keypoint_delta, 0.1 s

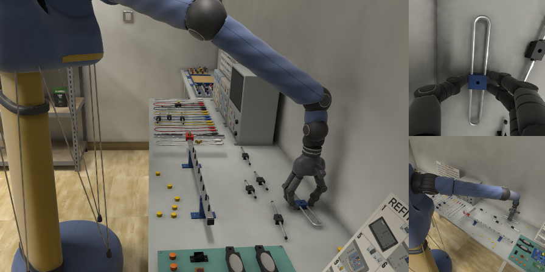R 376 652 1095, -1 100 -1, -98 -1 -21, 43, tips 0 -33 177, 15 32 178, -15 32 178. Base. Camera 676, 2 37 93, 100 -6 0

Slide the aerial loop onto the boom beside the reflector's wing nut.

R500500499490500499509500503t500506500i500495500m500495500 B500500500
